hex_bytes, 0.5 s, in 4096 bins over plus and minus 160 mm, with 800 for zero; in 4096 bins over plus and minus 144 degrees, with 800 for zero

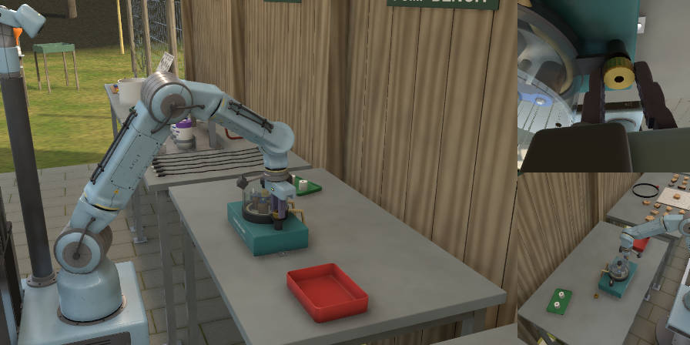R 38 558 1335, 0 100 0, 43 0 -90, 28. Base. Camera 671, 0 32 95, 100 1 0

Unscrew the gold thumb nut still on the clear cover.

76284A80B7FD8004C9B77800800800
